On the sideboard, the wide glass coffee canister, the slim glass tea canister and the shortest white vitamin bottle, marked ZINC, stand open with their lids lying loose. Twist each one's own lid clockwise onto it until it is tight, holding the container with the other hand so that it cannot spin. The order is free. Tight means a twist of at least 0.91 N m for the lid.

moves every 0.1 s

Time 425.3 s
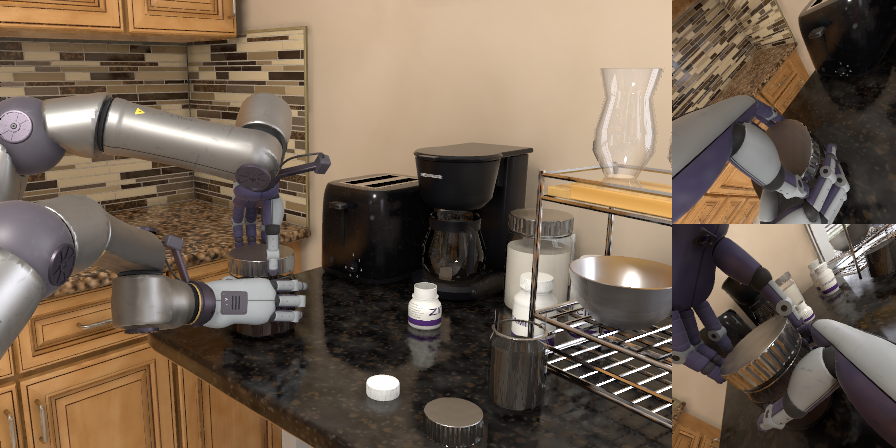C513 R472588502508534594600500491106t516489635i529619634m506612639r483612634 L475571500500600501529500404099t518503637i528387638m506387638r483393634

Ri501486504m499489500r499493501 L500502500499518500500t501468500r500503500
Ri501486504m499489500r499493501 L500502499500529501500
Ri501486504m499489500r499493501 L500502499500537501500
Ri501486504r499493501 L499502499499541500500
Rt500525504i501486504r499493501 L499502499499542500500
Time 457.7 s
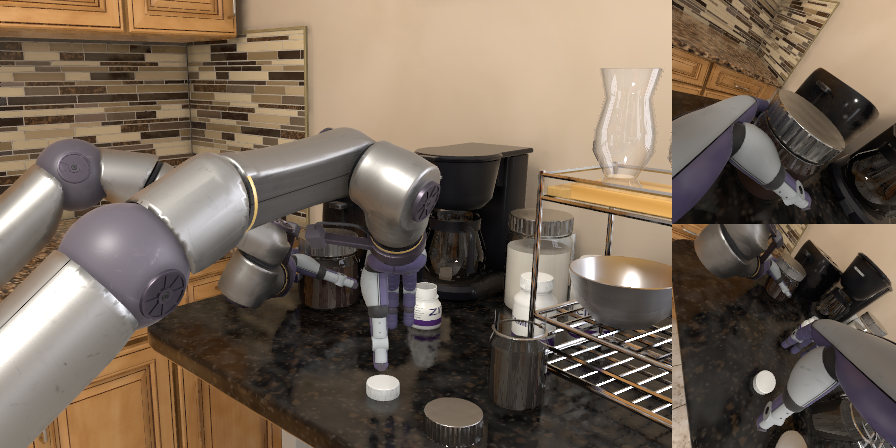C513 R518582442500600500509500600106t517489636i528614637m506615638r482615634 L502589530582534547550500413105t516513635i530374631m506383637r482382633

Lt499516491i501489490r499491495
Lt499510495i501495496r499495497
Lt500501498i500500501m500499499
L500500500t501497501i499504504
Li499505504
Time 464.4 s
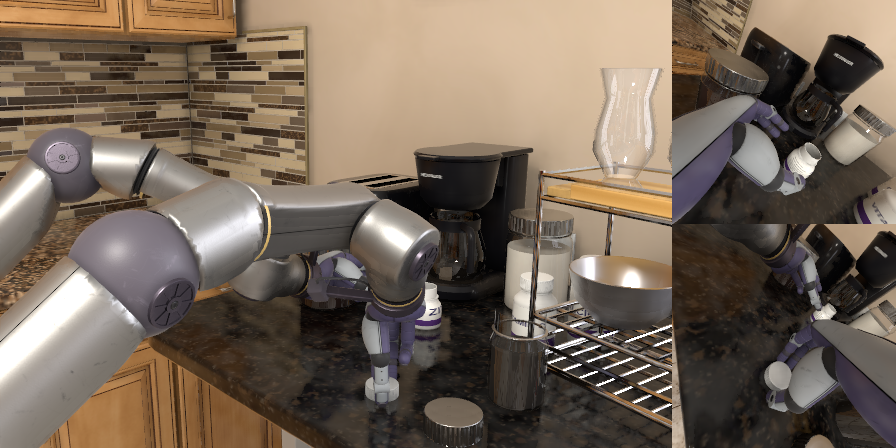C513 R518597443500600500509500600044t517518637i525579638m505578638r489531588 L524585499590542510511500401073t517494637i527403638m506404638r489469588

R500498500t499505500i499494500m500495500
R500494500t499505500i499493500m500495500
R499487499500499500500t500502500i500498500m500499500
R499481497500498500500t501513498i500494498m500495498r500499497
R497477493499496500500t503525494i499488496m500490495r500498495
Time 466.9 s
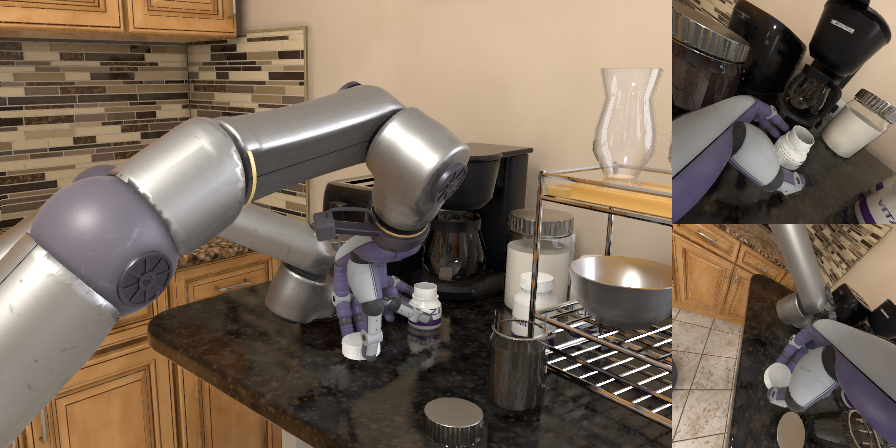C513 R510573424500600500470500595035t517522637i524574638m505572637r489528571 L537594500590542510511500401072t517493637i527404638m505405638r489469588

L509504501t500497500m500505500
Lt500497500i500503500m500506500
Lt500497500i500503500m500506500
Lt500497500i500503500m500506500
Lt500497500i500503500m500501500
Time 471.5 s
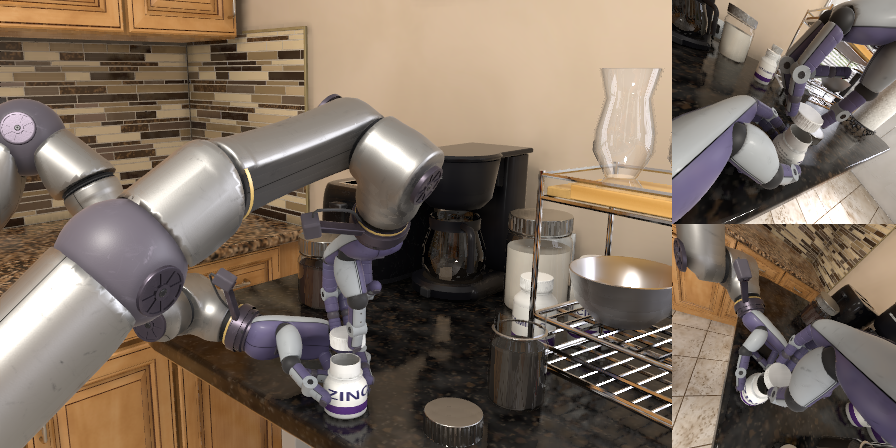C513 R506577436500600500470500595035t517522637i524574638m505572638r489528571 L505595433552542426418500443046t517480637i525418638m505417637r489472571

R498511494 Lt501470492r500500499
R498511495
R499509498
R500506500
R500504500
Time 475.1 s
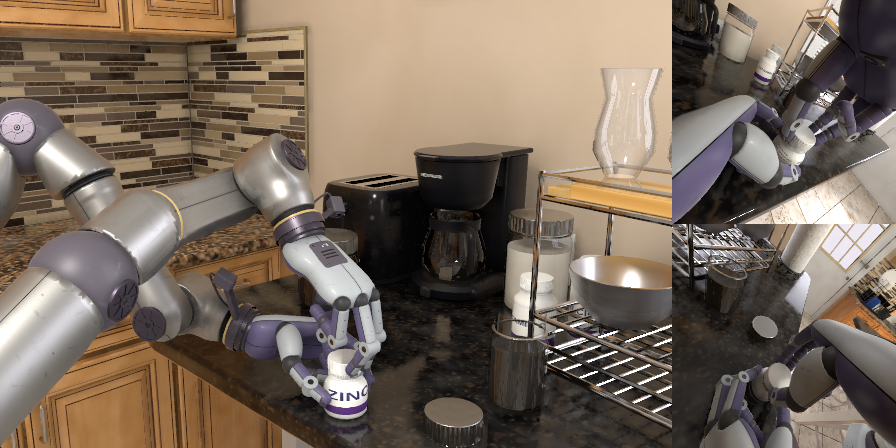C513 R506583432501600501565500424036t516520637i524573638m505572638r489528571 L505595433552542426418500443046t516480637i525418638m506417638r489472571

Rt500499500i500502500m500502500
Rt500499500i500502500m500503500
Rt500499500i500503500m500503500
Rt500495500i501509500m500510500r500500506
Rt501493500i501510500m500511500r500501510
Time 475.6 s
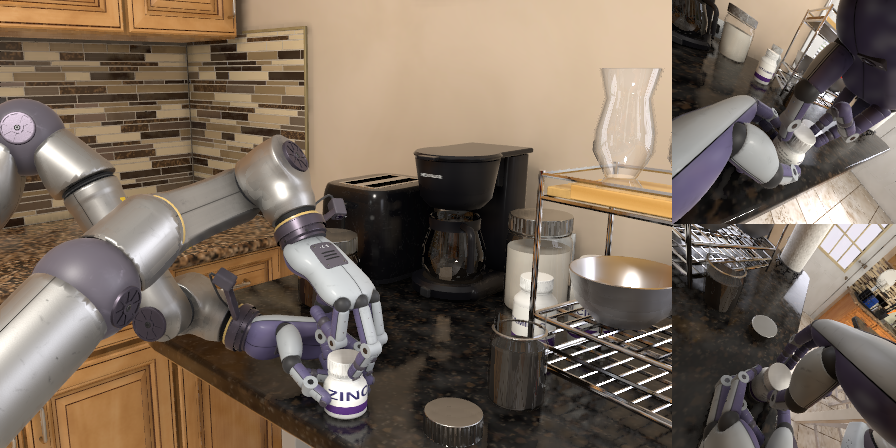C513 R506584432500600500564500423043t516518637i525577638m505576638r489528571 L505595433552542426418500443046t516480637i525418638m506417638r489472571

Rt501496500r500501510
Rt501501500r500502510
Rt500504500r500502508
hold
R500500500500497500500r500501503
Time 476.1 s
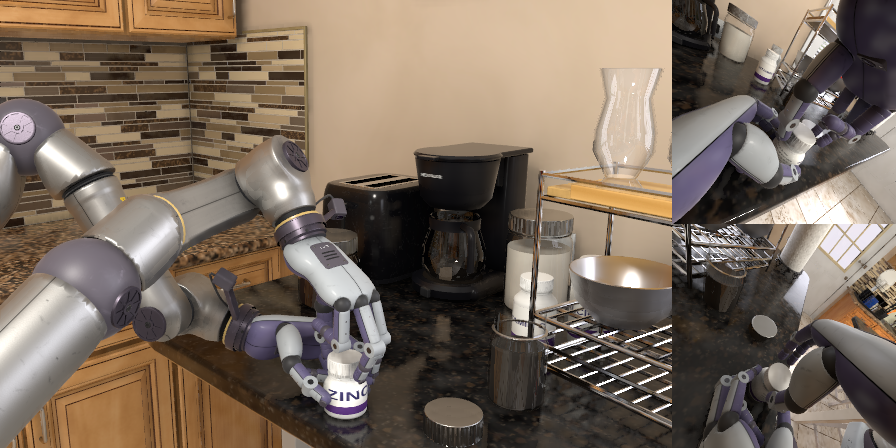C513 R506584432500600500564500423054t517516637i526586638m505587638r489530587 L505595433552542426418500443046t516480637i525418638m505417638r489472571

R501500500500491500500
R501499501500483500500
R501499501500477500500
R500499500500473500500
R501499500501472500500
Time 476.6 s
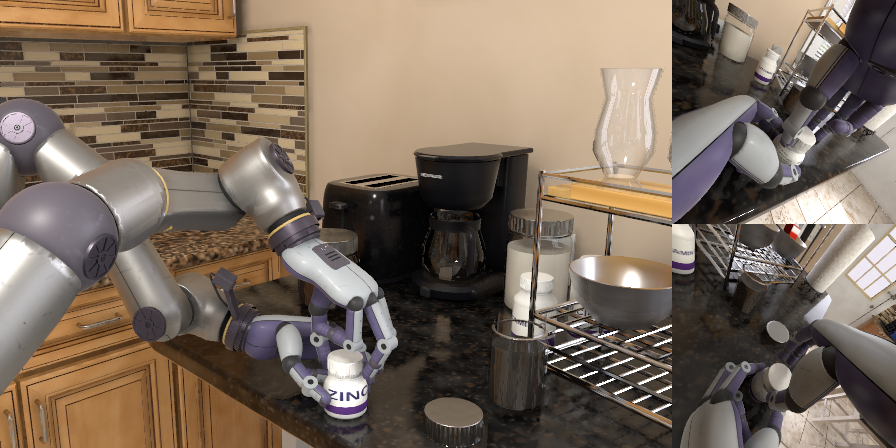C513 R507584432500600499586500449054t517516637i526586638m505587638r489530588 L505595433552542426418500443046t516480637i525418638m506417638r489472571

R500499501501472500500
R500499501500472500500
R500499501500472500500
R501500500501472500500
R500499501501473500500
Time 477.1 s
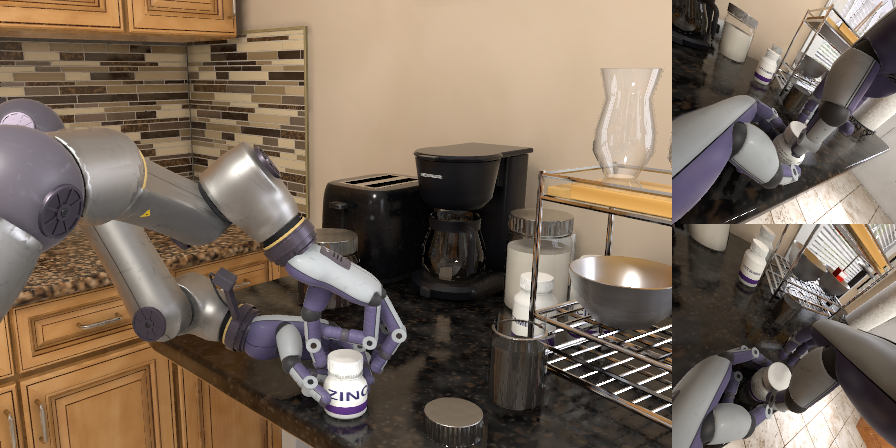C513 R507584432500600500600500498054t517516637i526586638m506587638r489530588 L505595433552542426418500443046t516480637i525418638m505417638r489472571

R501499501500473499500
R501499501500472499500
R500499500501472500500
R500499500501472501500
R500500501500473500500
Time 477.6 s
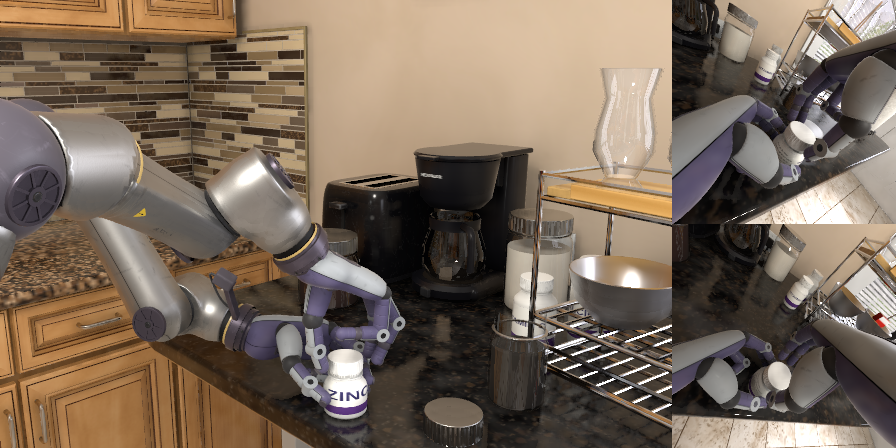C513 R507584432500600500587500549054t517516637i526586638m506587638r489530588 L505595433552542426418500443046t516480637i525418638m506417638r489472571

R501500501500473500500
R500500500500473500500
R501499499500473500500
R500499500500473500500
R500500500500472500500
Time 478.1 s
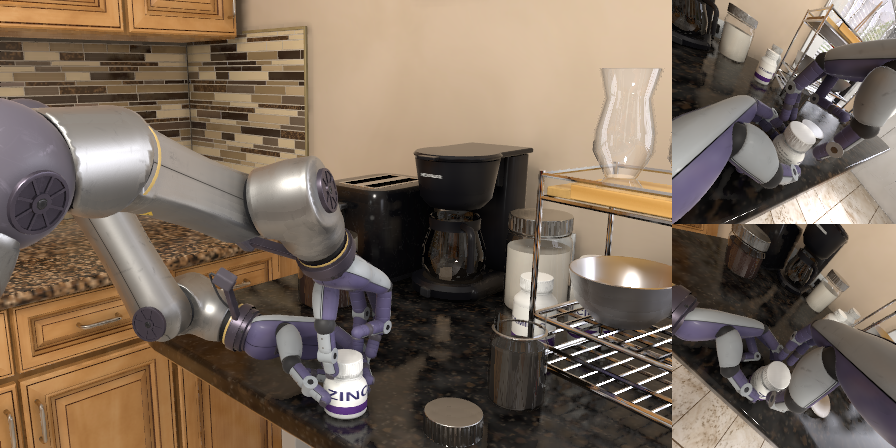C513 R507584433500600500553500585054t517516637i526586638m506587638r489530588 L505595433552542426418500443046t516480637i525418638m506417638r489472571

R499500500499472500500
R499501500499472500500
R499501500499472500500
R499500500500472500500
R498500499500472501500
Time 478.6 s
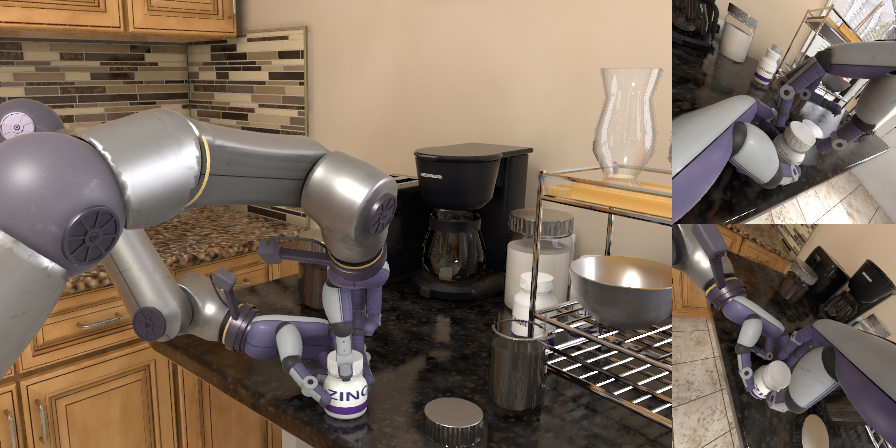C513 R506583433501600501503499600054t517516637i526586638m506587638r489530588 L505595433552542426418500443046t516480637i525418638m505417638r489472571

R499501499499474501500t500505500i499494500m500494500
R499501499499478500500
R499501499499485500500t500505500i499493500m500494500
R500501499499493501500t500505500i499493500m500494500
Rt500505500i499492500m500494500
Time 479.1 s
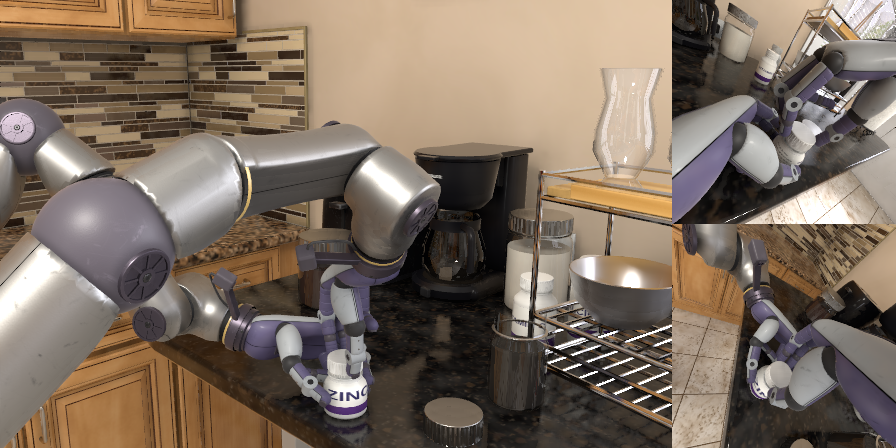C513 R506583433500600500470500595040t517522637i525579639m505579638r489530588 L505595433552542426418500443046t516480637i525418638m505417638r489472571

Rt500505499i500498499m500494499
Ri500494499m500497499
Rt501516496i499488497m500492497r500499496
Rt502527493i499483496m500487495r500498495
Rt503531491i498481495m500485494r500499495
Ri498480494m500485494r500499495
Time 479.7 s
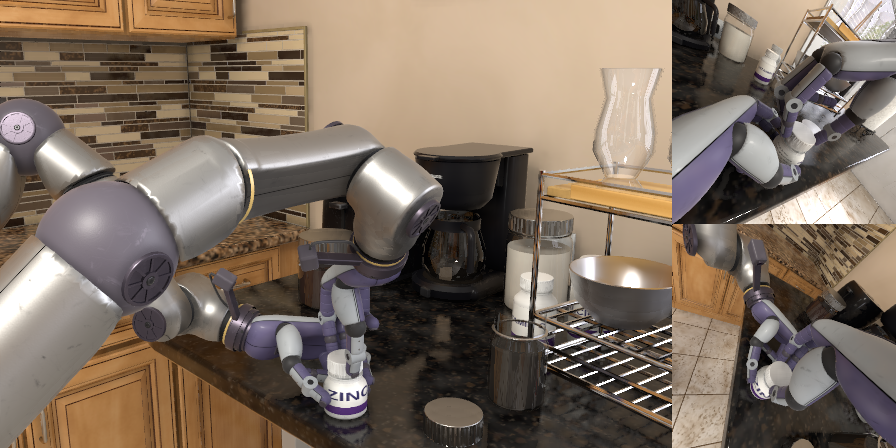C513 R506583433500600500470500595035t516525637i525577639m505576638r489529583 L505595433552542426418500443046t516480637i525418638m506417638r489472571

Rm500485494r500499495
Rr500499495
R500500499500506500500r500499495
R500500500500518500500r500499495
R500499500500529500500r500499495
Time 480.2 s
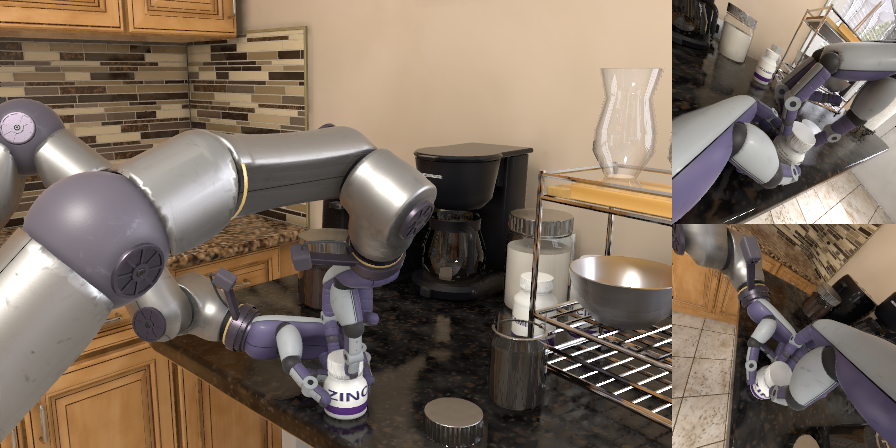C513 R506583433500600500477500597035t516525637i525577638m505575638r489528576 L505595433552542425418500443046t516480637i525418638m505417638r489472571

R500500499500535500500
R500500499500537499500r500501497
R500500500500536499500
R499500500500533499500
R499500500501532500500
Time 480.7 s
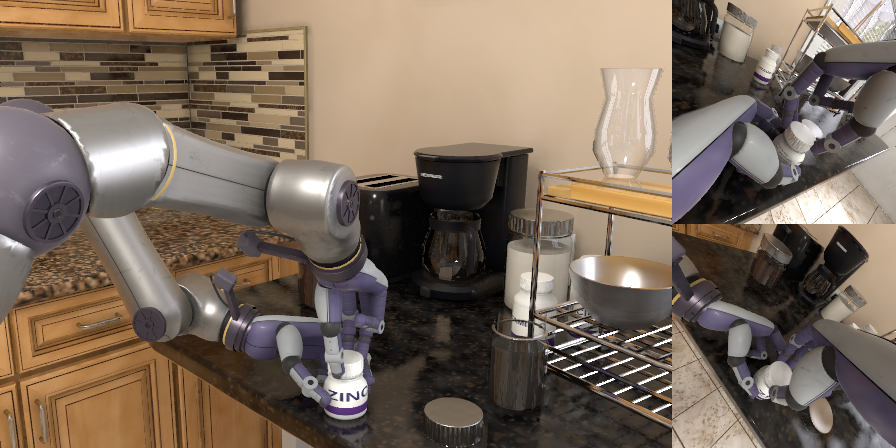C513 R506584432499600499539501592035t516525637i525577638m506575638r489528571 L505595433552542425418500443046t516480637i525418638m505417638r489472571

R499500501501532500500
R498500501500533500500
R499500501500534499500
R499500501500537499500
R499500501501544500500
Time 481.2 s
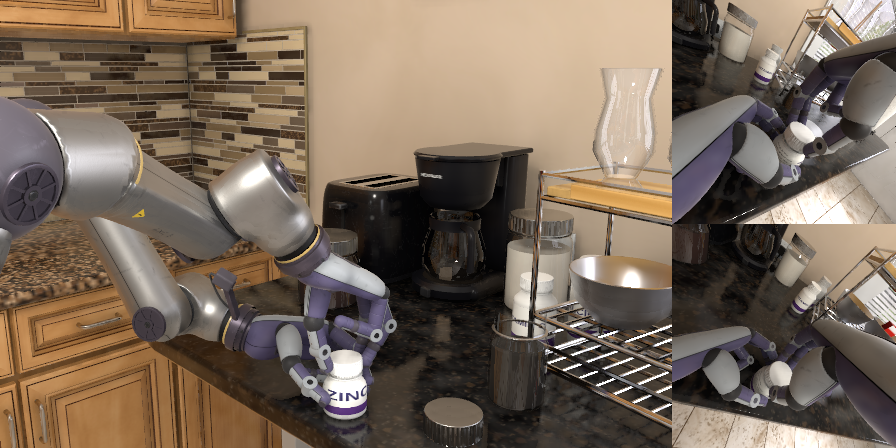C513 R506584432500600500589500546035t516525637i525576638m506575638r489528571 L505595433552542425418500443046t516480637i525418638m506417638r489472571

R500500501501550500500 L501502501
R500501501500552500500 L502503501
R499501501499551500500t508531490i499482495r500500499 L502503502
R499501500499543500500
R498501499499532500500t516530491m500483493 L502504503
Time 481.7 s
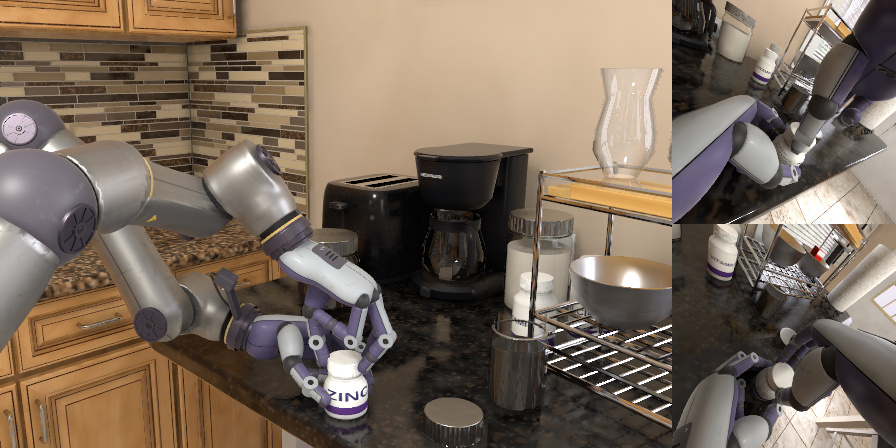C513 R506584433500600501594500467034t507526636i525575638m505577638r489528571 L506595433551542425417500444046t516481637i525419638m506417638r489472571

R498501498499518501500t518530491m500482493
L502503501
R497502500500503501500t519530491
R497502500
hold
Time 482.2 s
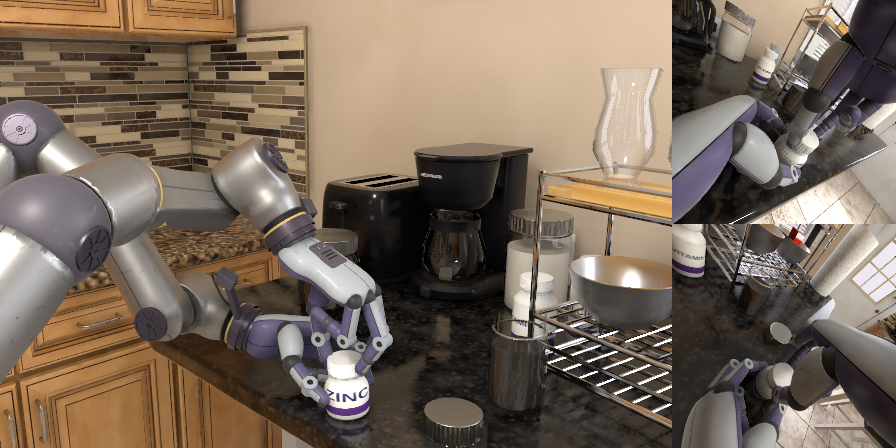C513 R506584433501600500585499448034t512526636i525574638m505578638r489528570 L506595433550542425417500444046t515481637i525418638m505419638r489472571

R498502500500503501500
R498502500500508501500
R498503500500510501500t515530490
R498503500500508501500
hold
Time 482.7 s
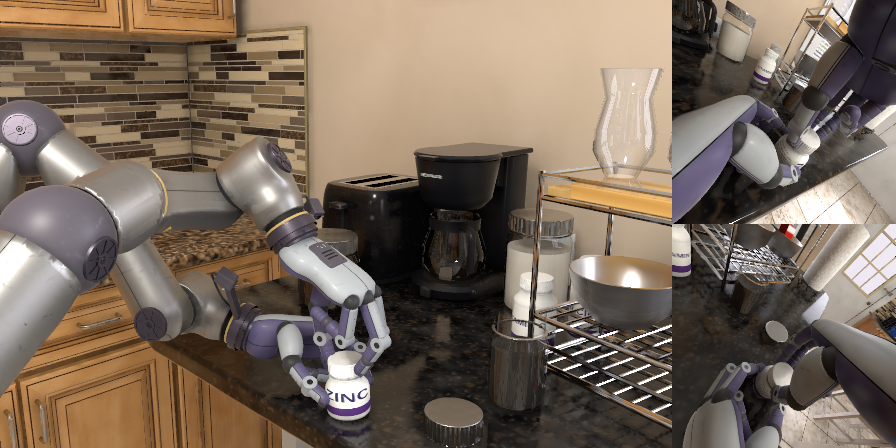C513 R506584432501600500581499441034t514526636i525575638m506578638r489528570 L505595434550542425417499444045t515481637i525419638m505419638r489472571

hold
R498502501500508502500
R498502501500514502500
R497503502501511501500 Lt502469492i499515497m500509497
hold
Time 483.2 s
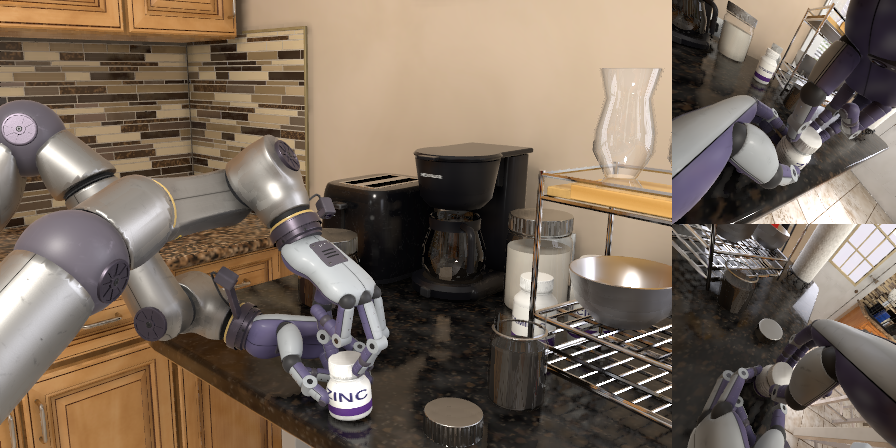C513 R507583432501600500573499431034t516526636i525575638m506578638r489528570 L505595434551542425417499444043t515480637i525419638m506422637r489472571

hold
hold
R497502502500497502500 L502502498
R497501502500492502500t509522494i499487497m500485495 L500500497
R497501502501494501500t502508499i499495499m500495499
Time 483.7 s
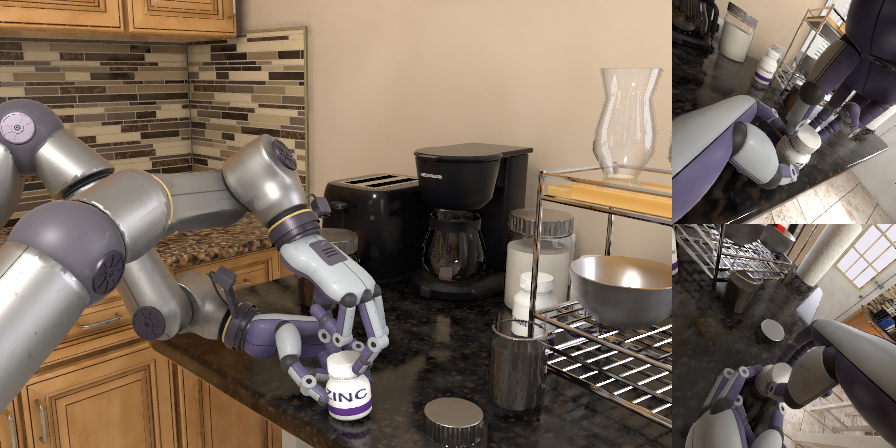C513 R506583432501600499577499437032t524527636i525575638m505578638r489528570 L505595434551542425418499443042t514478636i525418638m506421637r489472571

Rt494498500i500501500m500501500
Rt493497500i500502500m500502500
Rt495497500i500502500m500501500 Lt504471492i499517496
Rt498497500i500501500m500501500
Rt499494500i500505499m500504499r500500503
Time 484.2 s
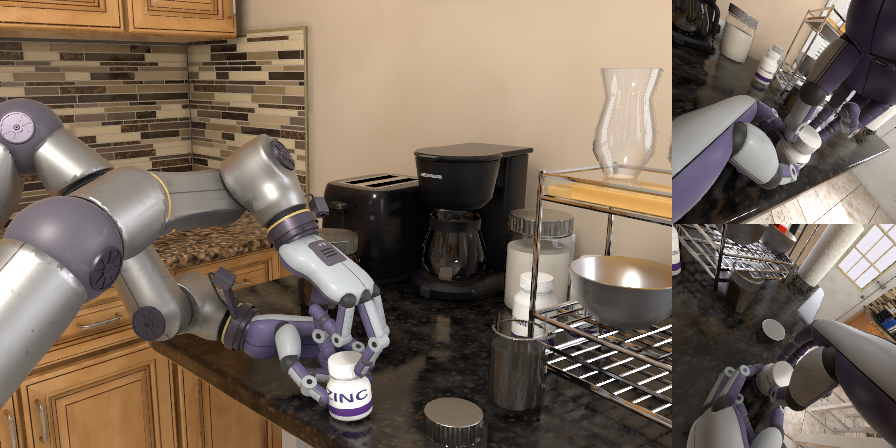C513 R506583432501600500577499437042t517523637i525580638m506583639r489528570 L505595434552542426418500443042t515478636i525418638m506421637r489472571

Rt499491500i501510499m500509499r500501509
Ri501510499m500509499r500501512
Rt500496500r500502511 L501500498t504470492i499521495m500512497
Ri500500501m500499500r500502508 Lt503477495i499516497m500509498
Ri500498500m500496500r500501505 Lt501492499i500505499m500503499
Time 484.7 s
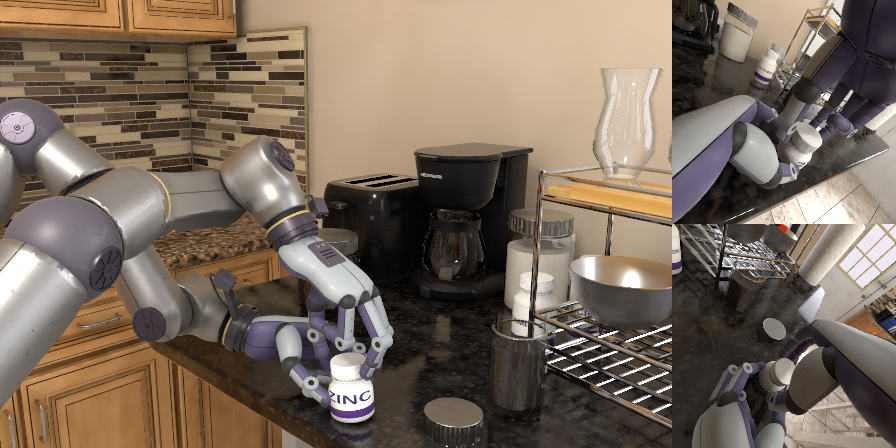C513 R506584433500600500577500437059t516515637i526590638m505591638r489530585 L505595433552542426418500443041t515477636i525418638m505422637r489472571

Rm500496500r500501503 Lt500501500i500499500m500499500
Ri500499500 Li500498500m500498500
Rm500498500r500500501 Lt500501500i500498500m500498500
Rm500498500r500500501 Lt500501500i500498500m500497500
Rm500498500 Lt500506500i500495500m500494500r500500503
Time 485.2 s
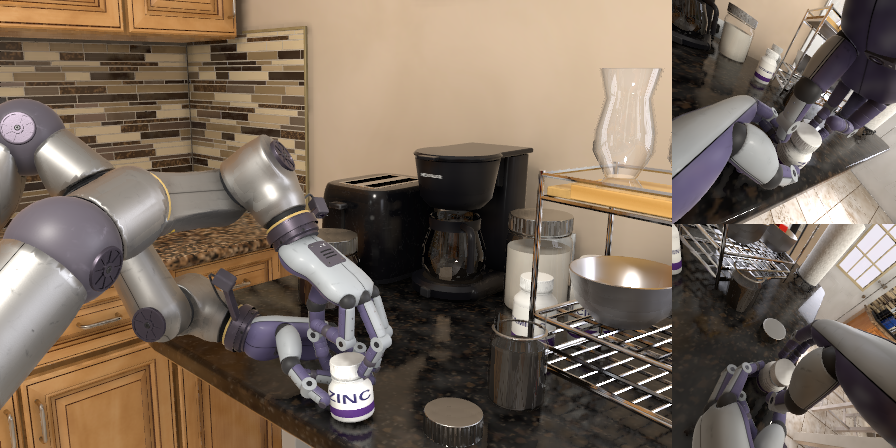C513 R506584433500600500577500437057t516515637i526588638m506588638r489531588 L505595433552542426418500443047t515480636i526415638m506418637r489472571

Rm500498500 Lt501509500i501494500m500491501r500499510
Lr500499512
Lt501503500r500498510
Lr500498508
Li500500499
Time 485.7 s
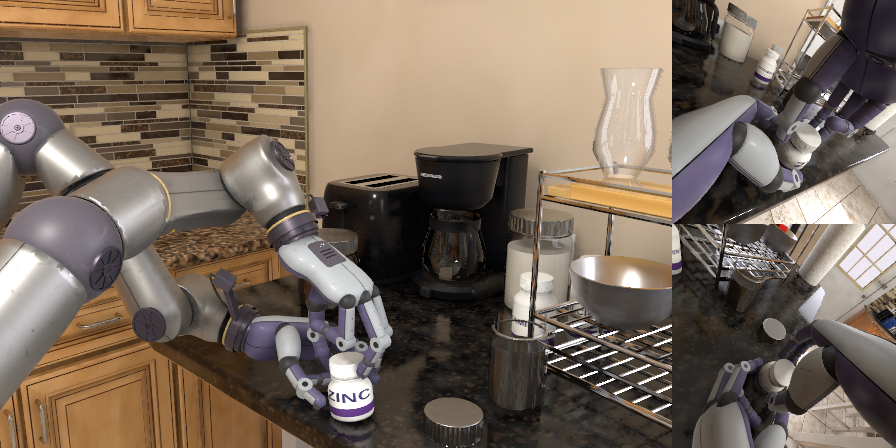C513 R506584433500600500577500437056t516515637i526588638m506587638r489531588 L505595433552542426418500443061t516488636i526409638m505410638r489470586

R500500500500497500500 Lr500499503
R501499500500483500500
R500499500500468500500 Lr500500501
R499499500500461500500m500501500 Lr500500501
R499499500500461500500
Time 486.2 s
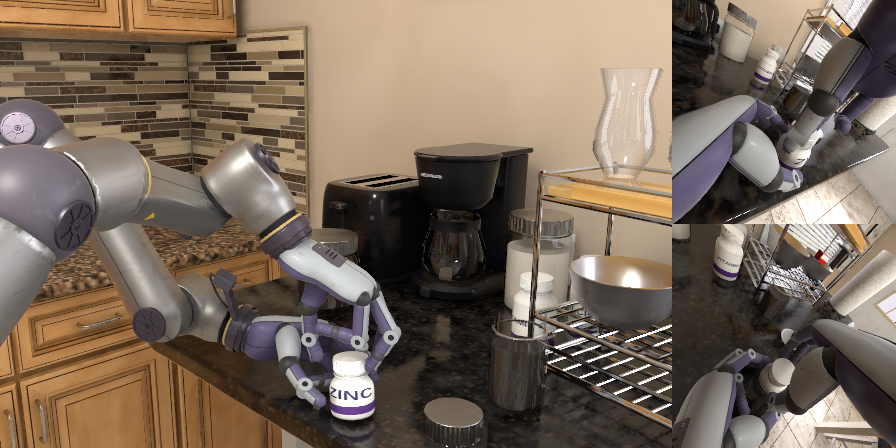C513 R506583433500600500598500479057t516515637i526588638m505588638r489531588 L505595433552542426418500443061t516488636i526409637m505410638r489470588

R500499499500474499500
R500500499501490500500
R500500500501498500500
R500499500m500499500
R500500501500500500500
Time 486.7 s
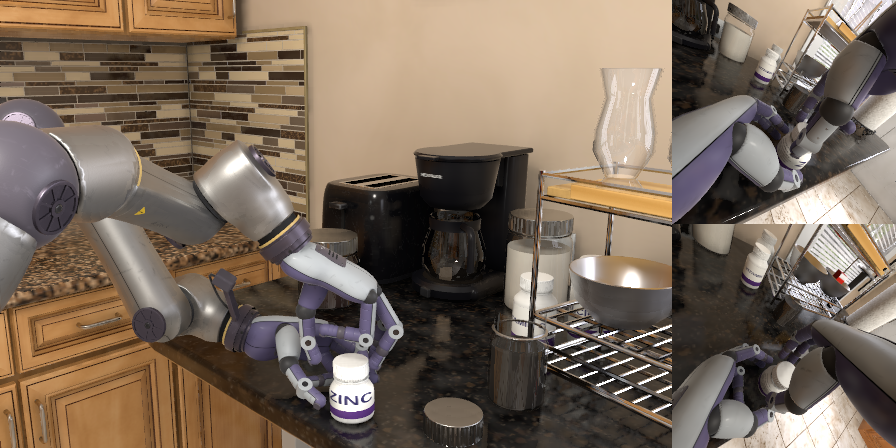C513 R506583433500600500600500494057t516515637i526588638m505588638r489531588 L505595433552542426418500443061t516488636i526409637m505410638r489470588

R500500500
hold
hold
R501500498 L502500497
R502501495 L503500493
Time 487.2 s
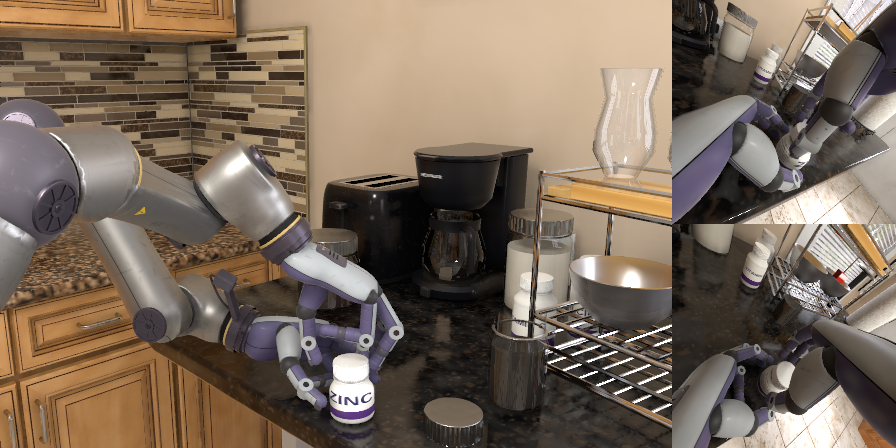C513 R506583432500600500600500494057t516515637i526588638m505588638r489531588 L506595432552542426418500443061t516488636i526409637m505410638r489470588

R503501494 L504500491
R503501494 L504500492
L503500495
L501500498
hold
Lt500497500i500503500m500502500
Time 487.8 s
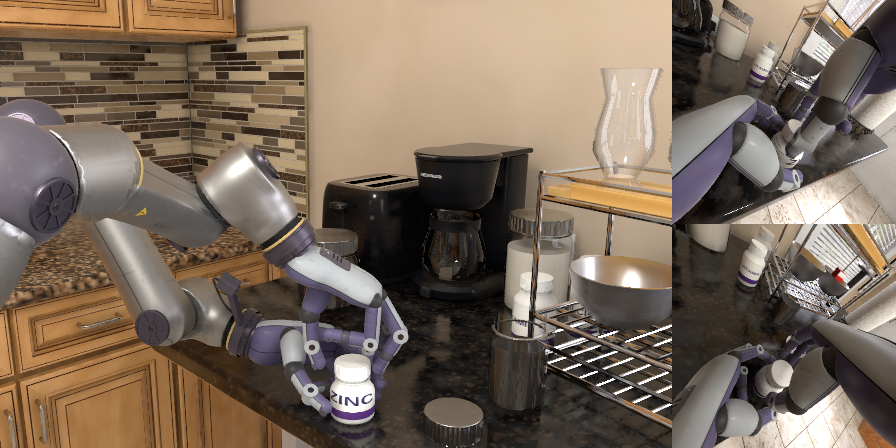C513 R507584430500600500600500494057t516515637i526588638m505588638r489531588 L507595429552542426418500443061t516488636i526409637m505410638r489470588

Lt500494500i499505500m500505500
Li499505500m500505500
Lt500495500i500505500m500505500
Lt500496500i500504500m500505500
Li500504500m500501500
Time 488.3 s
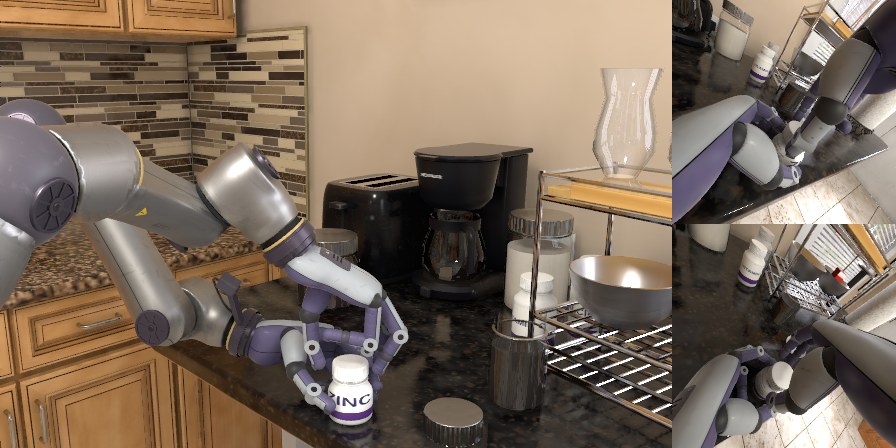C513 R507584430500600500600500494057t516515637i526588638m506588638r489531588 L507595429552542426418500443049t516482637i525416638m506416638r489470588

Lt501491499m500504499r500500498
Lt501480497i499509499m500510497r500501495
Rt500502500i500498500m500498500 Lt502470493i499514498m500515495
Rt500505500i500495500m500495500 Lr500501495
Rm500495500 Lt502470492i499516497m500517495r500501495
Rt500504500i500495500m500495500 Lr500501495
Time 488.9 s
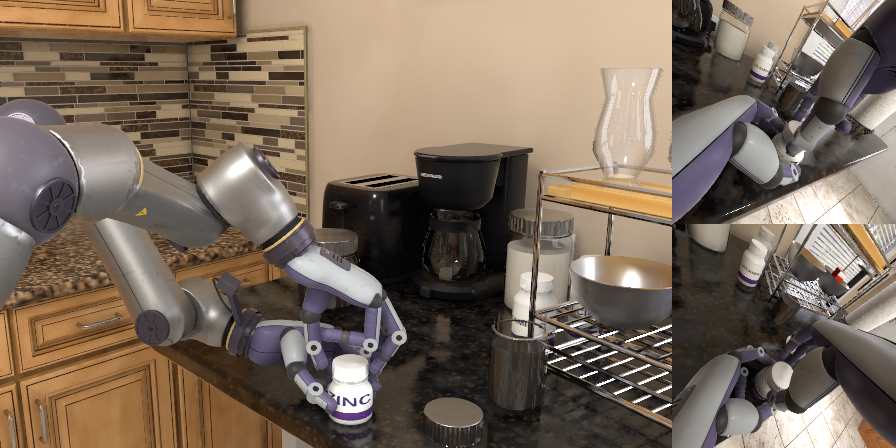C513 R507584430500600500600500494049t517519637i525584638m505583638r489531588 L507595429552542426418500443045t517479637i525417638m505417638r489471581

Rt500504500i500495500m500495500 Lr500501495
Ri500495500m500495500 Lr500501495
Rt500504500i499495500m500499500 Lr500501495
Rt500504500i499495500m500501500 Lr500500495
Rt500504500i500499500
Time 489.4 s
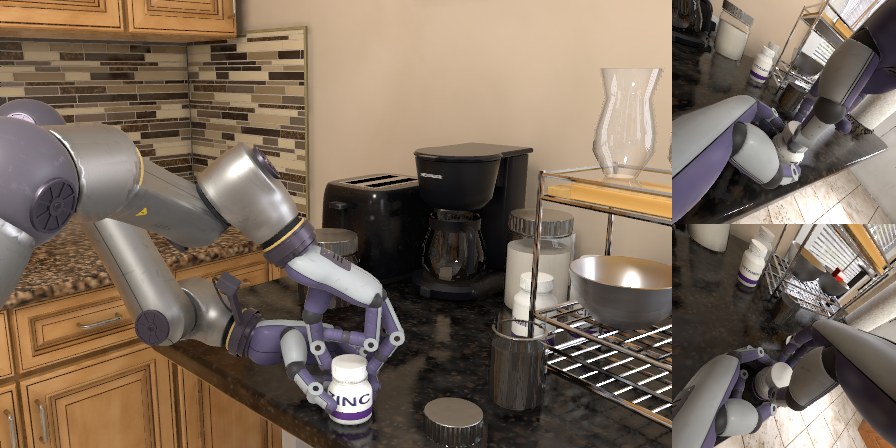C513 R507584430500600500600500494039t517524637i525578638m505581638r489531588 L507595429552542426418500443045t516480637i525418638m505417638r489472573

Rt500499500i500498500m500498500
Rt500509498i499493498m500493498r500500498
Rt501520495i499487497m500488496r500498495
Rt502525493i499485496m500486495
Rt502519495i499489497m500490496r500499495 L501500500
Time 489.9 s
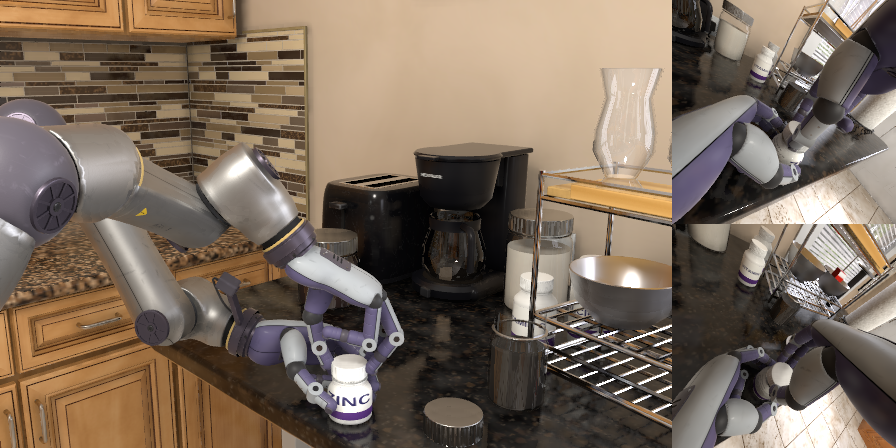C513 R507584430500600500600500494035t517526636i525577638m506579638r489529585 L507595429552542426418500443045t516480637i525418638m505417638r489472572

Rm500490497r500499495
Rr500499495 L501500501
Rr500499495 L502500501
Rt501520495i499488497m500489496r500499495
R501499499t501523494i499486497m500487496r500499495
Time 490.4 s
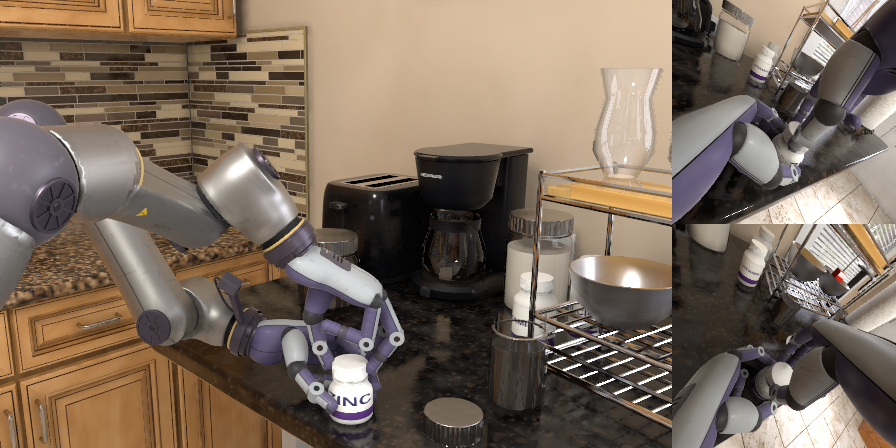C513 R507584430500600500600500495035t517526636i525577638m505579638r489528576 L507595430552542426418500443045t516480637i525419638m505418638r489472572

R502499499t502526493i499485496m500486495r500500495
R502500500500501500500t502527492i499484496m500485495r500500496
R501500500500505500500r500501497
R500500499500511500500
R500501499500514500500 L499501501
